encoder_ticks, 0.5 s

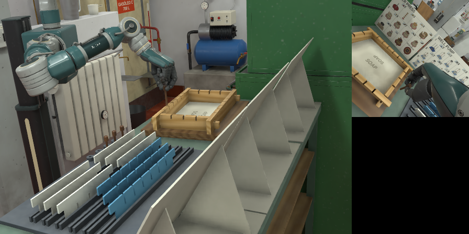R joints 82 73 -65 113 69 -80 44, 530 -298 183, 0 1 -100, 100 -9 -1, 5, tips 15 36 124, 24 54 125, 6 57 125, -10 42 56, -22 42 51. Torso joints 654. Base. Camera 719 -1637 551, -11 94 -34, 99 9 -7
2984,2877,1304,3336,2836,1139,2554,5,15,36,124,24,54,125,6,57,125,-10,42,56,-22,42,51,654,0,0,2048

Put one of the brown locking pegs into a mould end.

3003,2635,1287,3173,2778,1130,2535,0,17,49,120,22,48,123,5,50,122,-11,43,56,-22,42,51,653,0,0,2048
